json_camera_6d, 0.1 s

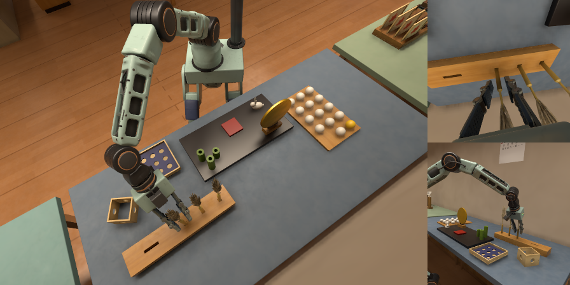R -103 244 647, 41 74 54, 74 -61 27, 33. Base. Camera 772, -8 -47 -88
{"arm": {"position": [-0.103, 0.244, 0.647], "rotation": [-0.526, -0.288, 0.800, 0.743, -0.614, 0.267], "gripper": 0.033}, "base": [0.000, 0.000, 0.000]}

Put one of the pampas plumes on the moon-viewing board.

{"arm": {"position": [-0.103, 0.243, 0.647], "rotation": [-0.526, -0.288, 0.800, 0.743, -0.613, 0.268], "gripper": 0.008}, "base": [0.000, 0.000, 0.000]}
